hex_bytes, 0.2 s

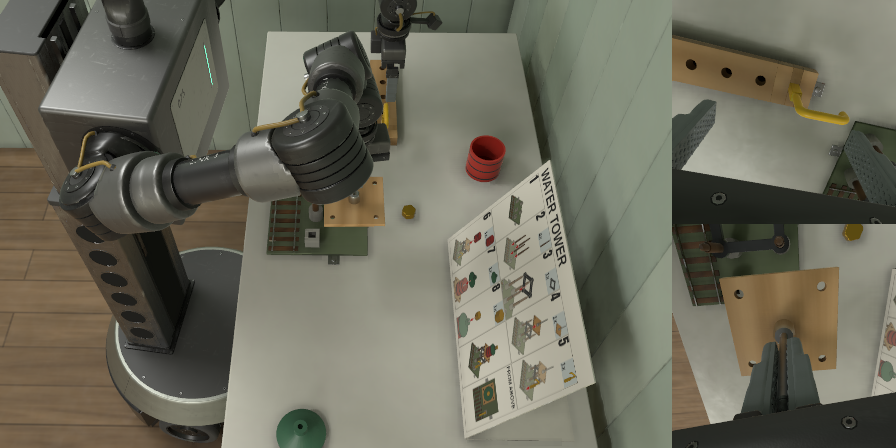R 29 992 793, 0 100 0, 99 0 14, 7. L 111 1057 1130, 0 100 0, -1 0 -100, 110. Base. Camera 1989, 0 82 57, 100 0 0

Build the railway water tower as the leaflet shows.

A937A27BA7FC806815FFF800800800800800800006800800800
